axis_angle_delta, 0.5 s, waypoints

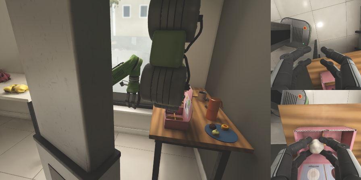R 460 -110 899, 0 0 -100, 92 40 0, 15, tips 19 -16 146, 18 15 146, -18 16 146, -18 -15 146. L 323 82 929, 0 0 -100, 99 16 0, 23, tips 18 20 146, 18 -20 146, -18 -20 147, -18 20 147. Base. Camera -296 -334 1308, 78 51 -35, 56 -83 3

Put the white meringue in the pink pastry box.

right position: -0.3 -0.1 -0.7; rotation: 0.04 0.12 0.99 0.3; gripper: 1.2; thumb: 0.0 0.1 0.0; index: 0.0 -0.2 -0.1; middle: 0.0 -0.3 -0.1; ring: 0.0 0.4 -0.1
left position: 0.0 0.0 0.0; thumb: 0.0 0.0 0.0; index: 0.0 0.0 0.0; middle: 0.0 0.0 0.0; ring: 0.0 0.0 0.0
base: 0.0 0.0 0.0
